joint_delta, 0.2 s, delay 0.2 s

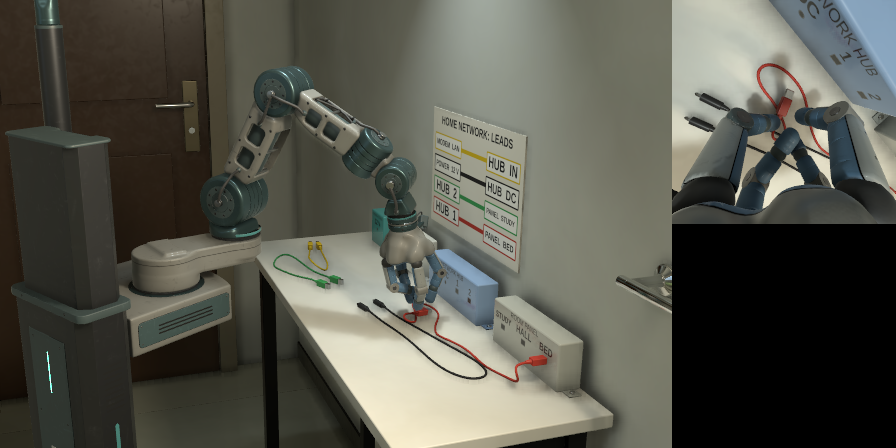R joints 15 60 21 109 -9 42 53, 364 -420 47, 14 -9 -99, -53 -85 0, 17, tips 0 -20 157, 33 0 158, 0 16 158, 12 0 137. Torso joints 539. Base. Camera -942 -1349 666, 72 63 -28, 66 -75 0

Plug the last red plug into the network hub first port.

R510472517478500520416500t500501500i500500500m500500500r500500500 B500500500
